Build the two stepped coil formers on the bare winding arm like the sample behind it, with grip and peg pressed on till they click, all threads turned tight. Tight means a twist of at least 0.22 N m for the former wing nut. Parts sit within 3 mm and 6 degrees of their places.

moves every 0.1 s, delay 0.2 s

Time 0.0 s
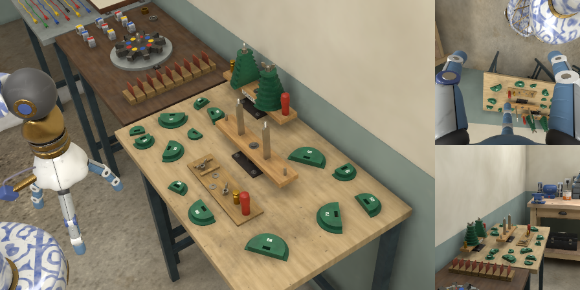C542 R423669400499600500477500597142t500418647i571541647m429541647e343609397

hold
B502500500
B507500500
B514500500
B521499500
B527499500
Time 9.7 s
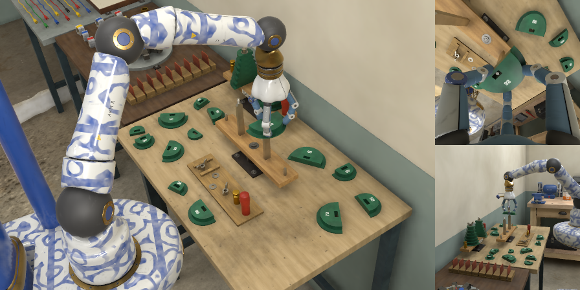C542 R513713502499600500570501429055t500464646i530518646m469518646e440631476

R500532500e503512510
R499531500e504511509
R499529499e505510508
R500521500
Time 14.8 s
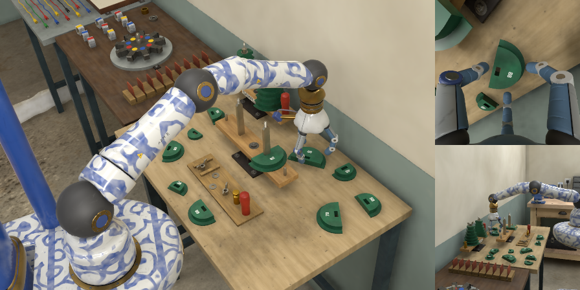C542 R540754519500600500564500577072t500456647i538522647m462522647e473667480

Rt500505500i496497500m504497500
Rt500505500i496497500m504497500
Rt500505500i496498500m505497500
Rt500503499i496498499m504498499
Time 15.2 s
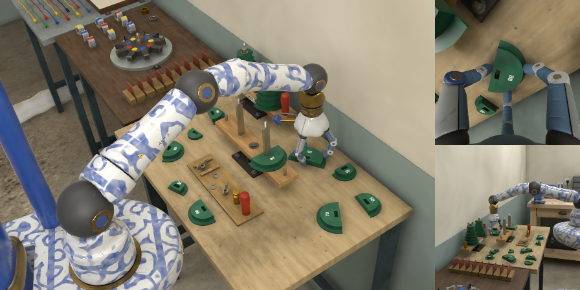C542 R540755519500600500564500577061t500463647i534519647m467519647e473669481

Rt500511497i486492496m514492496
R500498500t500518494i477487491m523487491
R499491501500499500500t500521493i475485490m525485489
R496481502500498500500
R487469505500493500500t500520493
R478460509500488500500m523486490
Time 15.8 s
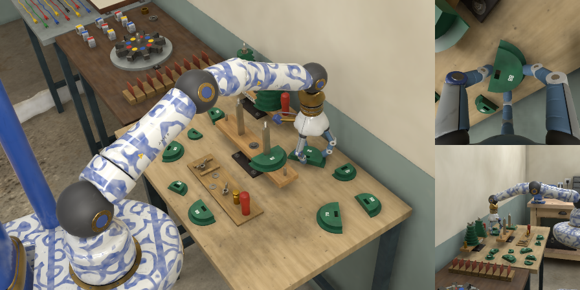C542 R540754519500600500563500578055t500465646i531518646m470518646e473668480

R471456512500484500500i477485490e476468502
R468454514500481501500e474470501
R467453514500480501500e476471498
R467454514499481500500
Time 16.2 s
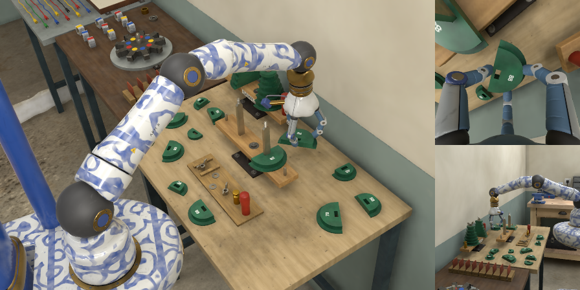C542 R532738523501600500550500587055t500465646i531518646m470518646e465656481

R466454514499481500500
R465455515500480500500
R462462516500478501500
R456472518499475501500
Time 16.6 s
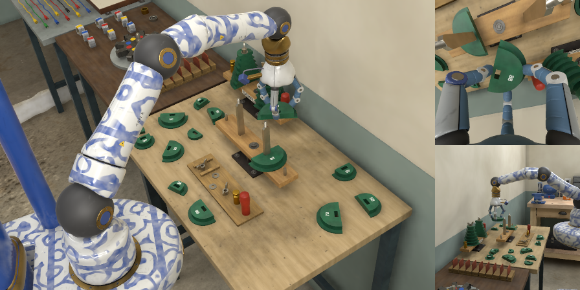C542 R516716531501600500519500598055t500465646i531518646m470518646e452641479

R455485519499475500500
R458495518500476500500
R469500513500481500500
R480501509500488501500
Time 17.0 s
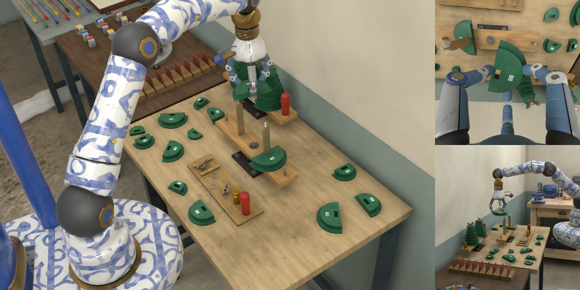C542 R500706538501600500487500599055t500465646i531518646m470518646e445636478

R490500504500495501500
R497500501
R500500500500500500500i478484490m523485490
hold
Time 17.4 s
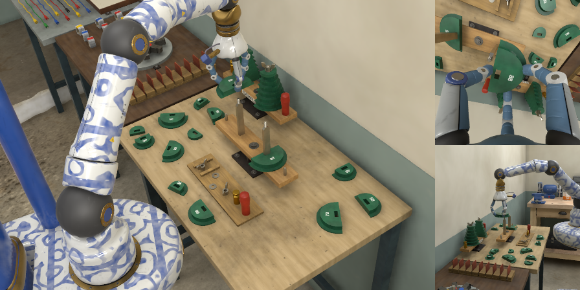C542 R490706543500600500467500594055t500465646i531518646m470518646e441634479

hold
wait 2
R503501491
R505503483499500500500
R504505485
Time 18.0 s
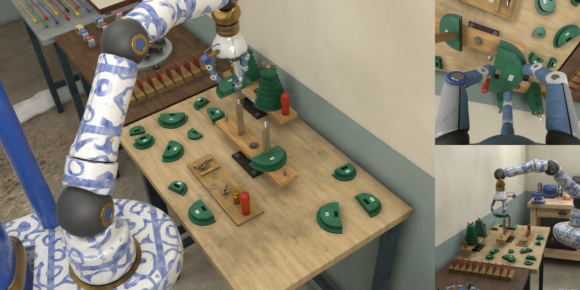C542 R491707541500600500467500594055t500465646i531518646m470518646e441633478

R502506491
R501509496
R501511499
R500520500
